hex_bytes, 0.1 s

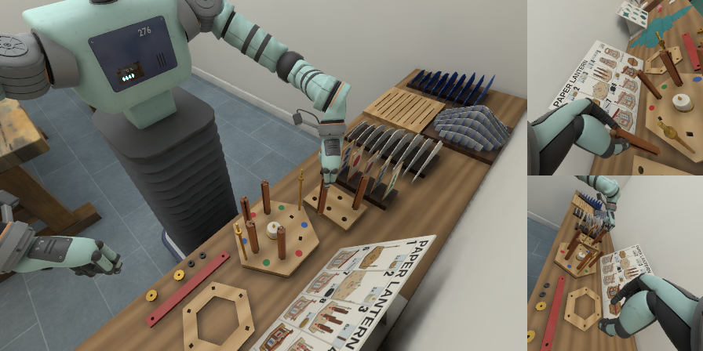R -289 399 171, 0 100 0, 100 0 8, 16, tips 13 20 104, 13 60 105, 5 36 62. L 120 498 426, 0 100 0, -1 0 100, 6, tips 13 -26 105, 13 -53 106, 6 -38 53. Base. Camera 689, -5 74 67, 100 7 0

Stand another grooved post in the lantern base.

800800800800800800CDD8008008008008008008008008008D17598028097FE74AFFF800800800800800800800800800800800800
